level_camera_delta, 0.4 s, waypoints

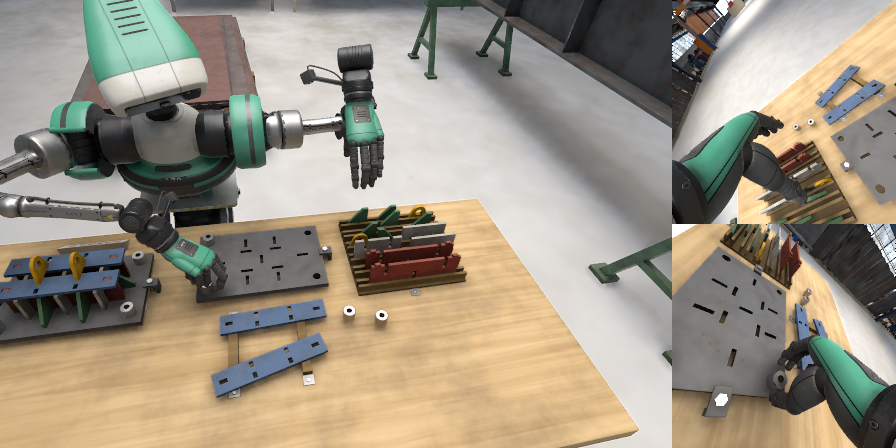R -272 747 592, 1 100 -4, 99 -1 -15, 41, tips 15 18 125, 24 75 125, 6 75 126, -10 41 61, -21 40 56. L 58 504 726, 0 100 0, -19 0 98, 96, tips 15 12 123, 21 -106 124, 4 -106 125, -13 -107 122, -28 -104 102. Base. Camera 794, 3 68 73, 100 -4 0

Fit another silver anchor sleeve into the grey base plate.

R499375500500500500501t500499500i500500500r500500504l500499503 L500500500
